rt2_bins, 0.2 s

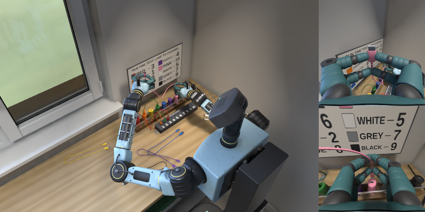R 669 -287 171, 97 -7 -21, -7 -100 0, 0, tips 18 -5 131, 19 5 132, -19 9 132, -19 -7 132. L 612 -9 432, 58 -81 0, -81 -58 0, 10, tips 19 13 108, 19 -14 109, -19 -7 109, -19 6 109. Base. Camera -286 624 1294, 56 -44 -70, -64 -77 -2

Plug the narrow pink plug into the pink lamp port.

0 127 129 125 129 133 128 255 128 128 128 128 128 128 128 128 128 128 128 128 128 128 128 128 128 128 255 128 128 128 128 128 128 128 128 128 128 128 128 128 128 128
